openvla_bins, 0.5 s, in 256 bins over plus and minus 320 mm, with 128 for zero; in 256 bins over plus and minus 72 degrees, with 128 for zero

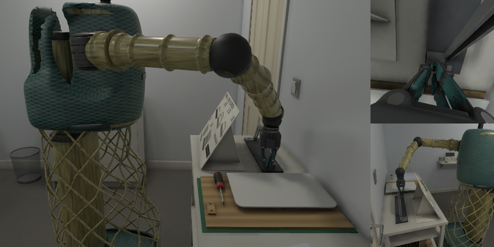R 349 175 1241, -1 95 30, 99 6 -15, 9. Base. Camera 568, 1 -95 -30

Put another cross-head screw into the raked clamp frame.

123 127 132 127 216 155 0 128 128 128
